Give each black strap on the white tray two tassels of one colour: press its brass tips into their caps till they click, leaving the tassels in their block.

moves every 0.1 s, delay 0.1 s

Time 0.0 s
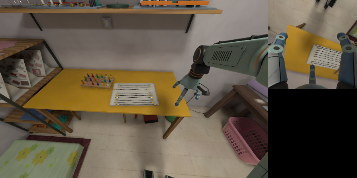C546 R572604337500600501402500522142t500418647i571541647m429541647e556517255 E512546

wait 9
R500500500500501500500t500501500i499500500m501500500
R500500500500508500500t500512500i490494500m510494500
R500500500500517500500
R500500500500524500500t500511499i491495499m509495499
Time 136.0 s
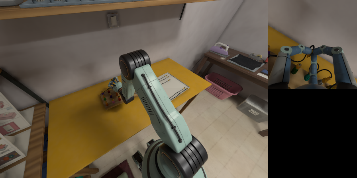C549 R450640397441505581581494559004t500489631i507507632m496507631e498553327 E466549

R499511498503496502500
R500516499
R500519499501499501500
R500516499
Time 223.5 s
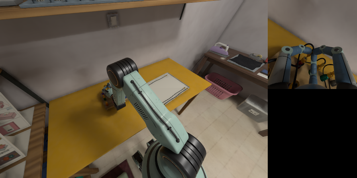C549 R437649390445508583583490555004t500489632i507506632m495508632e486559323 E466549

R500505499
R500506500
R500504502
R500504502499500501500
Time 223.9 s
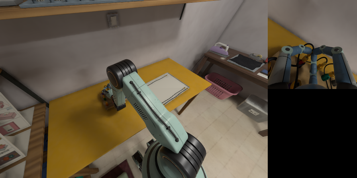C549 R437651390445507583583491555004t500489632i507506632m495508632e485562324 E466549

R500505500
R500504499499500501500t500511493i489491490
Rt500512492i487490489m511489488
Rt500513491i486490487m512488486
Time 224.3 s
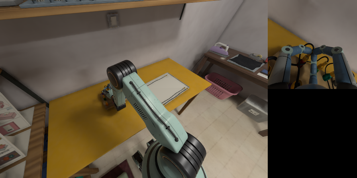C549 R437652390445507583583493555004t500489632i507507632m495508632e485563324 E466549

Rt500514490i485489486m513487485
Rt500515490i484489485m514487484
R500505499499500500500t500515489i483488484m515486483
R500507499499500501500
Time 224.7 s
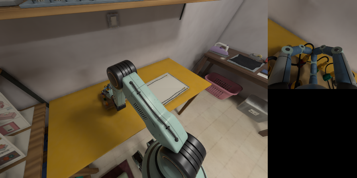C549 R437652390445507583583493555004t500490632i508507632m496508632e485563324 E466549

R500508500498500501500t500515489
R500508500
hold
hold
